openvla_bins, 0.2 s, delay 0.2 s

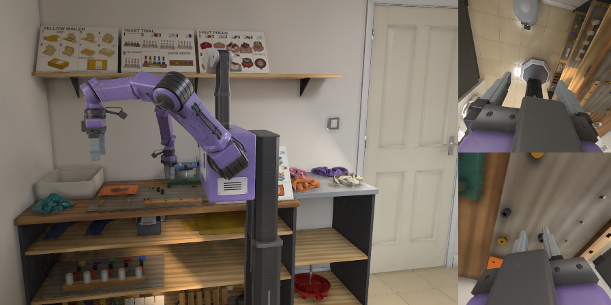R -334 135 1936, 1 98 18, 70 12 -70, 33. L -447 5 1178, 0 98 17, -18 -17 97, 94. Base. Camera 1417, 0 -98 -17

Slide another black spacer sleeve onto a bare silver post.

123 134 121 128 128 128 89 128 128 128 128 128 128 255 128 128 128
